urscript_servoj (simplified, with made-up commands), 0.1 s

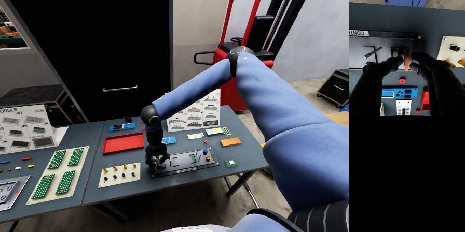R joints 93 20 -115 125 -66 -11 104, 520 6 60, 0 5 -100, 3 100 5, 16, tips 0 -20 177, 15 19 178, -15 18 178. Torso joints 809. Base. Head -12 43. Camera 139 -21 780, 71 -14 -68, -20 -98 0
servoj([1.6282, 0.3431, -2.0068, 2.1785, -1.1513, -0.2005, 1.8102])
rq_move(229)
set_thumb([0.000, -0.020, 0.177])
set_index([0.015, 0.019, 0.178])
set_middle([-0.015, 0.018, 0.178])
set_torso([0.809])
set_base([0.000, 0.000, 0.0000])
set_head([-0.2015, 0.7494])

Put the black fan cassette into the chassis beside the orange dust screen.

servoj([1.6468, 0.3466, -1.9912, 2.1925, -1.1633, -0.1797, 1.8234])
rq_move(228)
set_thumb([0.000, -0.019, 0.177])
set_base([0.000, 0.000, -0.0002])
set_head([-0.2035, 0.7497])
